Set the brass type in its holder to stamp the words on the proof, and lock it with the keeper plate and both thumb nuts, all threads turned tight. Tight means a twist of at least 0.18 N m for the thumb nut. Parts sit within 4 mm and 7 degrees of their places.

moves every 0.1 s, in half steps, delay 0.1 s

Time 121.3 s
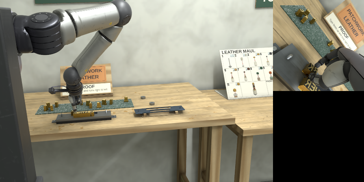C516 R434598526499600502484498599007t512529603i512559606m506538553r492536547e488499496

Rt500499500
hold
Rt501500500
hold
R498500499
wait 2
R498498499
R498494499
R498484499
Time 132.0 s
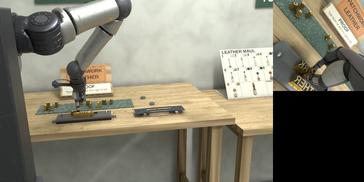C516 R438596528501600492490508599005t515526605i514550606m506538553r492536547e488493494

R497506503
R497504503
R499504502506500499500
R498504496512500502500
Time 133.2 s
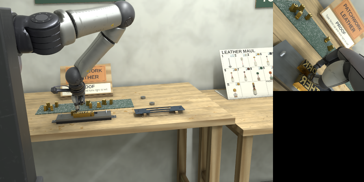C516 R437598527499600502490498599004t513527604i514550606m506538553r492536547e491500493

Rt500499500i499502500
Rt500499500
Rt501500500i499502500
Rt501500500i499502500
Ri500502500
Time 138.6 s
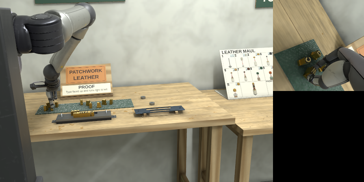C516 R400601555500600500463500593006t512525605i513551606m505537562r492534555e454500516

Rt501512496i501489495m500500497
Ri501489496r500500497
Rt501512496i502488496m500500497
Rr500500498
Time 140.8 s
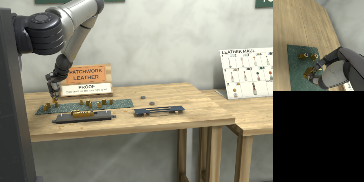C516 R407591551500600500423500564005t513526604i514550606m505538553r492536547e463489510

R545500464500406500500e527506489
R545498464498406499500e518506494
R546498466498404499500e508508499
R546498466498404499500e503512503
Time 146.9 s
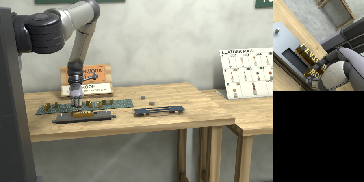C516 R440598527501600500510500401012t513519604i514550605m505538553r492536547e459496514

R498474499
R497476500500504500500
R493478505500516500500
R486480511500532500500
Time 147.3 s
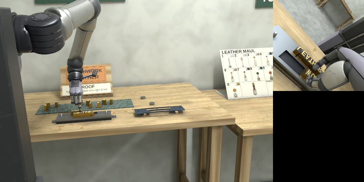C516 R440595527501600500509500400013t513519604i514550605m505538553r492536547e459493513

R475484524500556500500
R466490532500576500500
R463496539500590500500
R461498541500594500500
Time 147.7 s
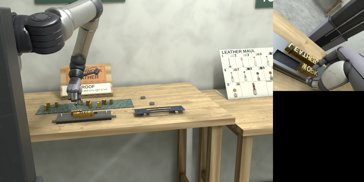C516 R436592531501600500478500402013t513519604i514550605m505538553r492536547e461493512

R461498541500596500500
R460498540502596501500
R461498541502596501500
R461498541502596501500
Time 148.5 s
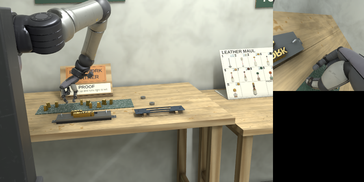C516 R424592544501600500404500473013t513519604i514550605m505538553r492536547e469495509

R461498541502596501500
R461498541502596501500
R463498539502596501500
R463498539500596500500
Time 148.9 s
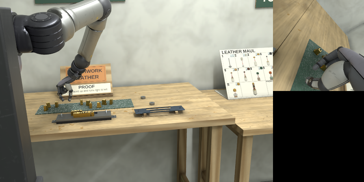C516 R417592551500600499403500526013t513519604i514550605m505538553r492536547e470493509

R460498540501596498500
R460498540501596498500
R460498540503598500500e447498521
R463498539503598500500e441502522
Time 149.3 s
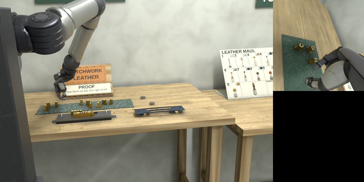C516 R411592557500600499430501572013t513519604i514550605m505538553r492536547e464491510

R463500539501598498500e431508524
R463498539501594498500
R465500533501582498500
R473502524501564498500
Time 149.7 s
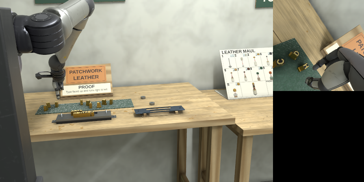C516 R405592564500600500477500597013t513519604i514550605m505538553r492536547e453491514

R483500515501540498500
R492500506500520500500
hold
hold
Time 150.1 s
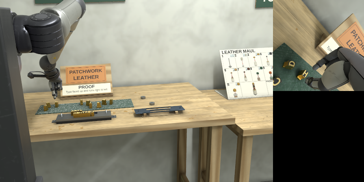C516 R403593567500600500500500600013t513519604i514550605m505538553r492536547e445493516

R498498499
hold
R498502499i499509500m500498510r500498508
R498508499
R498518499i499507500
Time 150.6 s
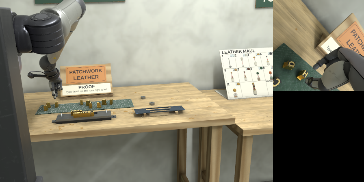C516 R403593567500600500500500600014t513519604i514555605m505536558r492534551e445493516

R498526499m500500502r500500503
R498532499
R498530499501500498500
R498526499
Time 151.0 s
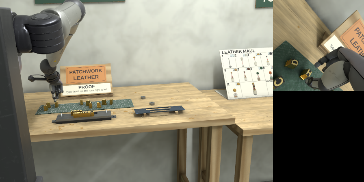C516 R403597567500600500500500600016t513519604i513559605m505536562r492534555e444496517

R498522499
R498514499
hold
R498502499
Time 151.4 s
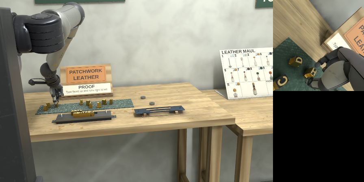C516 R403601567501600500500500600016t513519604i513559605m505536562r492534556e443499518

hold
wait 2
Rt500505500i500496500
hold
Ri500495500m500501500
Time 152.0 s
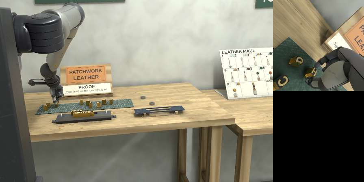C516 R403601567500600500500500600013t513521604i513557605m505536562r492534556e443499518

Rt500504500i500495500
Ri500495500
Rt500503500i500495500
hold
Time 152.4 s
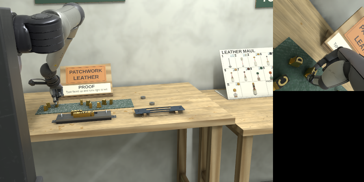C516 R403601567500600500500500600007t513525604i513552606m505537562r492534556e443499518

Rt500504499i500496499
Rt500508498i501492497m500500498r500500498
Rt501511497i502489496m500500497
Ri502490496r500500497
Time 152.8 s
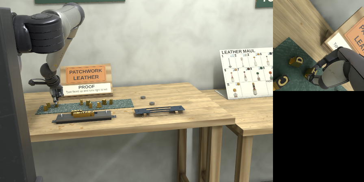C516 R403601567500600500500500600005t513526604i513550605m505537561r492534555e443499518

Rt501513496i502490496m500500497
Rr500500498
Ri501490497m500500497r500500498
hold
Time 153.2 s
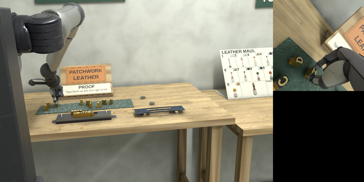C516 R403601567500600500500500600004t512527604i514550605m505537558r492534552e443499518

Rt502511497m500500497r500500498
hold
Ri502488496m500500498r500500498
R500488497m500500498r500501498
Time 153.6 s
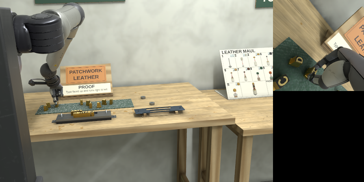C516 R403601567500600500500500600004t513527604i513550605m505537555r492534550e443499518

R500472497
R500456497
R498448499
R508450491i502489496r499501499
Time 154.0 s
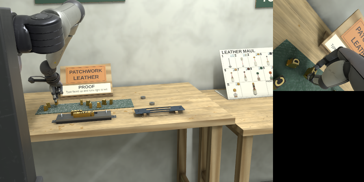C516 R403597567500600500500500600005t513526604i513550605m505537553r492535548e444497517

R522460476500498500500
R546472453500496500500
R573484430500492500500e586478474
R589492413500490500500e606482465
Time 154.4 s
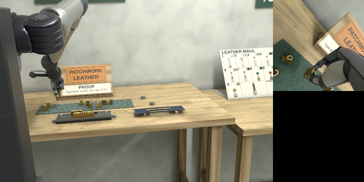C516 R407591563501600500499500600005t513526604i513550605m505537553r491536547e448490515

R597496404500490500500e616488456
R599498400500490500500e620490445
R599498398498490499500e617496436
R599498398498490499500
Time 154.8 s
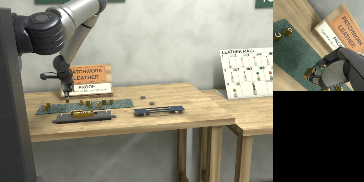C516 R423590549501600501494499600005t513526604i513550605m505537553r491536547e466488509

R599498398498490499500
R589500407500492500500
R572502422500492500500
R548504444
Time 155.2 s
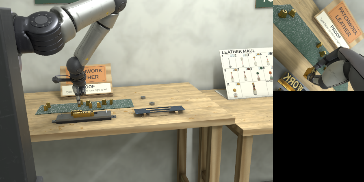C516 R439590533501600501488500599005t513526604i513550605m505537553r491536547e484488495

R525504469
hold
R501500496
hold
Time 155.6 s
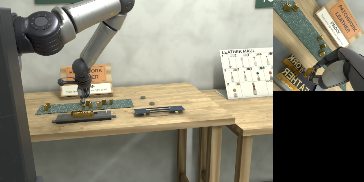C516 R444591528501600501486500599005t513526604i513550605m505537553r491536547e491488488

hold
R500508503493502499500
R499516504484502500500
R499524507481502498500
R498526506483502499500
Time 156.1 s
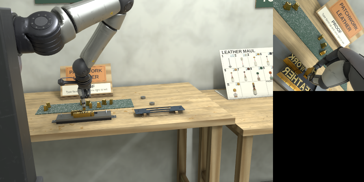C516 R444592528501600497487503599005t513526604i513550605m505537553r491536547e490488489

R497522503
R497514500
R498510499e507512501
R498506499
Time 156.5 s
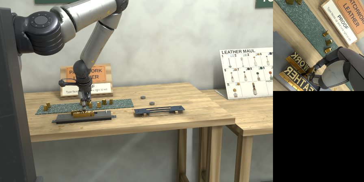C516 R444596528501599490488510599005t513526604i513550605m505537553r491536547e486488494

R499506502
R497504503
R499504502506498499500
R497504497512498502500
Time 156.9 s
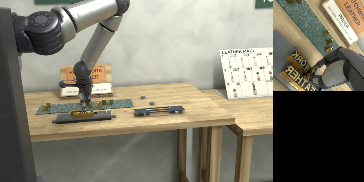C516 R444597529501599490488510599005t513526604i513550605m505537553r491536547e487489494

R496504492516500503500
R495504491519500502500
R494504492
R492504494
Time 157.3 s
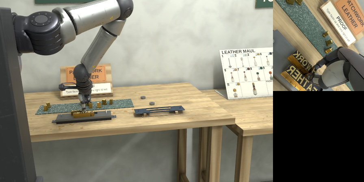C516 R444598528500600497487503599005t513526604i513550605m505537553r491536547e490494492

R494502495
hold
hold
hold
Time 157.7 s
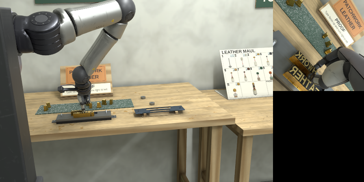C516 R443598528500600500487500599004t512527604i513551605m505537553r491536547e491496491

Rt500499500i499502500
Rt500499500
Ri500502500
Rt500499500i500502500
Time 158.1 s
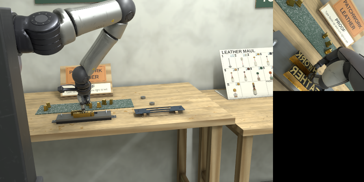C516 R443599528500600500487500599005t512528604i513554606m505537553r491536547e491496491

Ri500502500
Ri499502500
Rt500499501i499502500
Ri500502500
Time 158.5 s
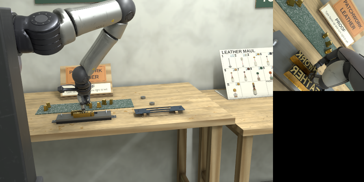C516 R443599528500600500487500599006t512529604i512557606m505537553r491536547e491496491

Rt501499500
hold
hold
Rt500499500
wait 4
R497502500
hold
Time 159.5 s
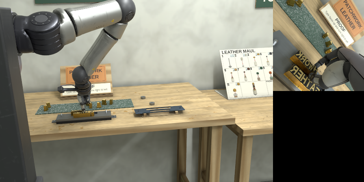C516 R443599528500600500487500599006t512529603i512558606m505537553r491536547e491496491

hold
Rt501500500
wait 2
R498496499
R498492499
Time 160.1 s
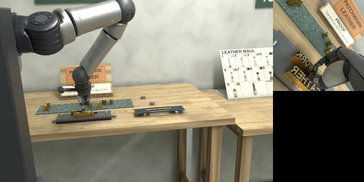C516 R443599528500600500487500599006t512529603i512558606m505537553r491536547e491496491

R498484499
R498476499
R498474499
R496478502500502500500
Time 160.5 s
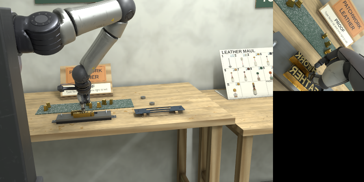C516 R443597528500600500487500599006t513529603i512558606m505537553r491536547e492495490

R478480511500504500500i502501500
R457480524500510500500i502502500
R427484541500516500500
R402490554500522500500i502501500
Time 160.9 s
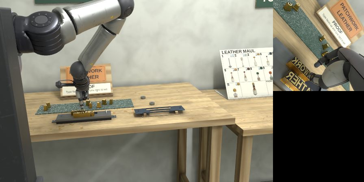C516 R441594529500600500489500599007t513529603i514559606m505537553r491536547e489492492

R383496562500524500500e386508595
R374500565500526500500e375514589
R372500565500526500500i502500500e373518577
R371500563500526500500e374520562
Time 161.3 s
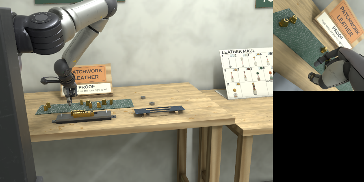C516 R425593539501600500502500600007t513529603i516560606m505537553r491536547e473492506

R371498563500526500500
R375498561502524501500
R392498554502522501500
R415500541502518501500
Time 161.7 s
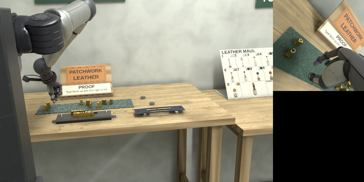C516 R405593549501600500517500599007t513529603i517560606m505537553r491536547e452495515

R446500525
hold
hold
hold
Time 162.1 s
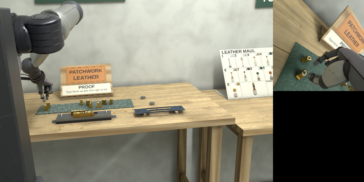C516 R394593555501600500524500597007t513529603i517560606m505537553r491536547e442498517

hold
R498506499t500490501i496499499m500499506r501499506
R498514499499500502500
R498524499i497499500m500500505
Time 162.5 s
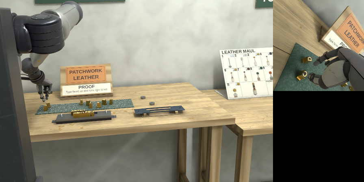C516 R393593555500600500524500597008t513527604i516560606m505537555r491535548e441498518

R498530499i498500500m500500505r500499504
R498532499
R500528500m500500502
R498524499
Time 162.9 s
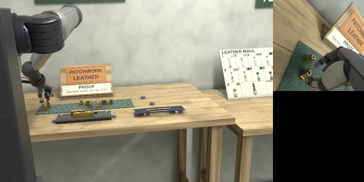C516 R393597555500600499525501597016t513519604i513559605m505536562r492534555e441501518

R498518499
R498510499
hold
hold
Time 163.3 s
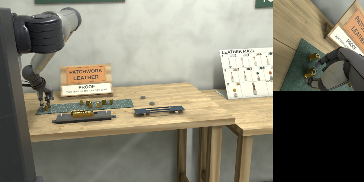C516 R393601555500600499524501597016t513519604i513559605m505536562r492534555e439504518

hold
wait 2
Rt500505500i500495500
hold
Ri500495500
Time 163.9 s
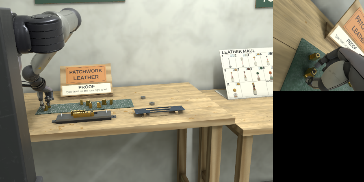C516 R393601555500600499524501597013t513521604i513557605m505536562r492534555e439504518

Rt500504500i501495500
Ri501495500
Rt500503500i501495500
Rt500499500i500499500
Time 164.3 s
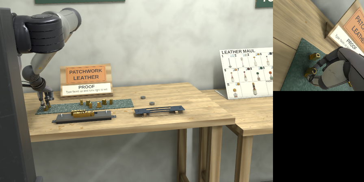C516 R393601555500600500524501597006t513525604i513552606m505536562r492534555e439504518

Rt500504499i500495498
Rt501509498i501491497m500500498r500500498
Rt501512496i501490496m500500497
Rr500500497
